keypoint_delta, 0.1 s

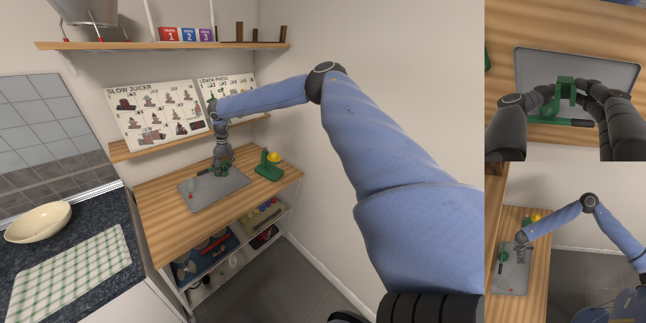R -106 586 741, -1 100 0, -75 -1 -66, 27, tips 0 -25 176, 15 24 177, -15 24 178. Base. Camera 1591, 0 58 81, 100 0 0

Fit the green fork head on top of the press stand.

R549477540489499491512500510t500523491i500482494m500482494 B500500500
